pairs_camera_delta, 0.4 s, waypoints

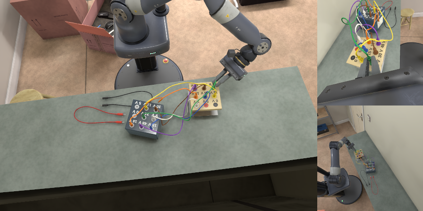R 255 -100 910, -60 62 50, -52 -78 34, 10. Base. Camera 968, -8 -36 -93

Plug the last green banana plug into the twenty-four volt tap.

position x=+0 y=+4 z=+12 rotation rx=-0.1 ry=+0.0 rz=+0.0 grip=-10
